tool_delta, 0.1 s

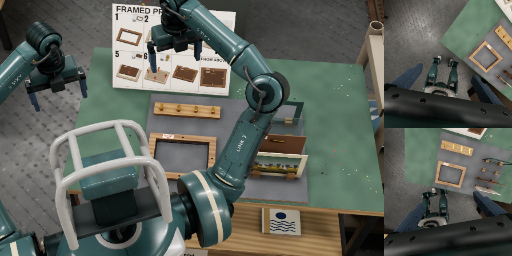R -20 1015 962, 0 100 0, 93 0 38, 110. L -306 1043 853, 0 100 0, 93 0 38, 110. Base. Camera 1484, 2 80 59, 100 -2 0

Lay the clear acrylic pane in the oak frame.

R500501500 L500500500 B500500500
